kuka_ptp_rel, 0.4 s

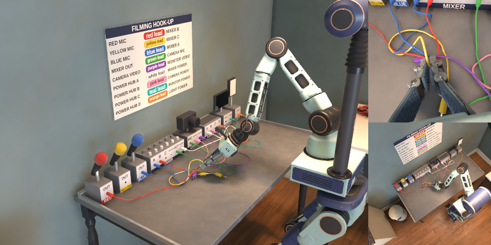R joints 13 40 40 140 -163 40 144, 486 220 61, 63 34 -70, 47 -88 0, 2. Torso joints 334. Base. Camera -370 1453 899, 57 -73 -39, -79 -61 -3

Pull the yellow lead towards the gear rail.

PTP_REL {A1 1.57, A2 -2.48, A3 1.50, A4 0.09, A5 3.85, A6 -4.29, A7 -2.24}
GRIP(0.0)
